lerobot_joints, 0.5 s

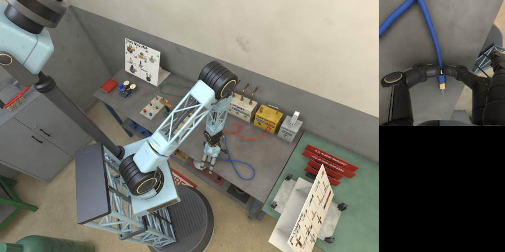R joints -17 58 8 129 -85 9 -115, 430 160 7, -10 -9 -99, -73 -67 13, 2, tips 0 -15 158, 30 101 174, 0 10 160, -30 110 169. Torso joints 675. Base. Camera 278 -404 1344, 6 55 -84, 94 -32 -15
{"j1.pos": -17.3, "j2.pos": 58.2, "j3.pos": 7.8, "j4.pos": 128.5, "j5.pos": -85.3, "j6.pos": 9.3, "j7.pos": -114.5, "grip.pos": 1, "thumb_x.pos": 0.0, "thumb_y.pos": -15.0, "thumb_z.pos": 157.6, "index_x.pos": 30.3, "index_y.pos": 100.5, "index_z.pos": 173.6, "middle_x.pos": 0.0, "middle_y.pos": 9.9, "middle_z.pos": 160.4, "ring_x.pos": -30.3, "ring_y.pos": 109.6, "ring_z.pos": 168.9, "t1.pos": 674.7, "forward.pos": 0.0, "left.pos": 0.0, "turn_left.pos": 0.0}

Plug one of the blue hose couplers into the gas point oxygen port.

{"j1.pos": -17.2, "j2.pos": 58.3, "j3.pos": 7.9, "j4.pos": 128.4, "j5.pos": -85.2, "j6.pos": 9.4, "j7.pos": -114.7, "grip.pos": 19, "thumb_x.pos": 0.0, "thumb_y.pos": -27.9, "thumb_z.pos": 158.4, "index_x.pos": 30.3, "index_y.pos": 124.3, "index_z.pos": 157.0, "middle_x.pos": 0.0, "middle_y.pos": 24.4, "middle_z.pos": 160.2, "ring_x.pos": -30.3, "ring_y.pos": 124.6, "ring_z.pos": 156.5, "t1.pos": 674.6, "forward.pos": 0.0, "left.pos": 0.0, "turn_left.pos": 0.0}
